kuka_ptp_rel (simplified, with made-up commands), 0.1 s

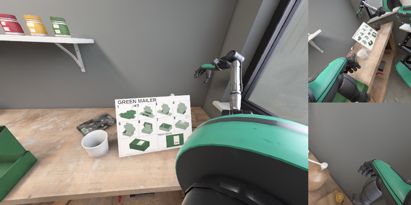R joints 10 67 63 68 55 -86 -29, 308 -790 320, 27 -12 -95, 88 -38 30, 63, tips 15 8 124, 21 85 126, 3 85 126, -12 86 121, -27 88 110. L joints 84 56 -49 72 119 -104 -55, 478 297 332, -7 -14 -99, -10 99 -13, 76, tips 15 -1 125, 21 -92 126, 4 -92 125, -13 -93 122, -28 -94 108. Torso joints 323. Base. Head -48 28. Camera 85 -69 524, 57 -65 -50, -74 -67 4

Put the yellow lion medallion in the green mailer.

R: PTP_REL {A1 0.04, A2 0.08, A3 -0.17, A4 -0.21, A5 0.06, A6 0.14, A7 -0.03}
L: PTP_REL {A1 0.05, A2 -0.13, A3 -0.05, A4 -0.12, A5 -0.07, A6 -0.01, A7 0.01}
L: GRIP(76.1)
SET_base({forward -2.1, left -6.2, turn_left 0.11})
